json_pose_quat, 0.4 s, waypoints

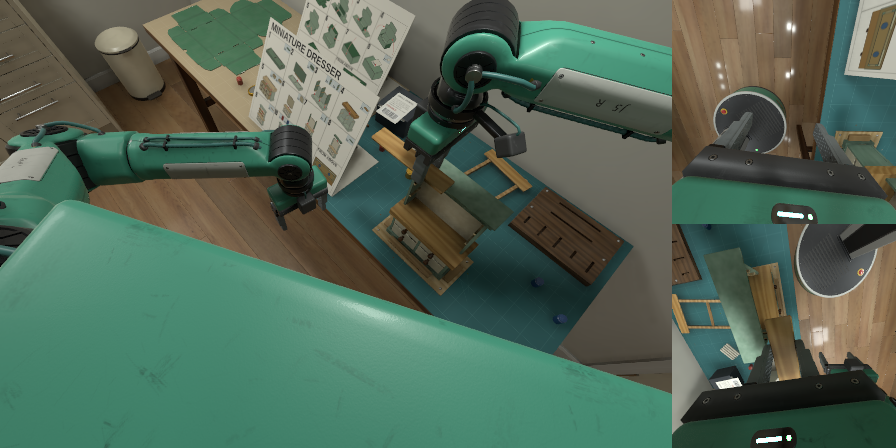R 474 -17 342, 0 0 -100, -87 50 0, 34. L 426 206 140, 0 0 -100, 77 -64 0, 90. Base. Camera 125 26 754, 44 14 -89, 32 -95 0
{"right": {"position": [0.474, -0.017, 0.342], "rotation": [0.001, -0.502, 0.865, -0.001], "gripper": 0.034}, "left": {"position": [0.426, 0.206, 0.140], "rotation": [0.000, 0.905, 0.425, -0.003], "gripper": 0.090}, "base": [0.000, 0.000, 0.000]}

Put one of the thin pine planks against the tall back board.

{"right": {"position": [0.468, -0.021, 0.345], "rotation": [0.005, -0.501, 0.865, -0.001], "gripper": 0.024}, "left": {"position": [0.421, 0.203, 0.143], "rotation": [0.000, 0.905, 0.424, 0.000]}, "base": [-0.071, -0.037, -0.004]}
